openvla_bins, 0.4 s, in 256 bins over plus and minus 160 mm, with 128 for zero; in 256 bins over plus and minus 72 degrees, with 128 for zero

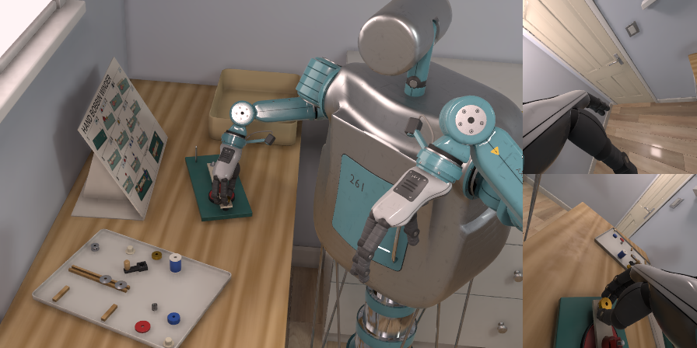R -93 61 1957, -5 83 55, -46 48 -75, 18, tips 15 30 124, 24 63 125, 7 63 125. L 182 116 1082, -5 83 55, 76 -33 56, 96, tips 15 12 123, 21 -106 124, 4 -106 125. Base. Camera 1188, 5 -83 -55

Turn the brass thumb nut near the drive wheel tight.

129 129 129 124 202 176 41 127 118 130 128 133 129 128 134 130 128 128 128 128 128 128 255 128 128 128 128 128 128 128 128 128 128 128 128
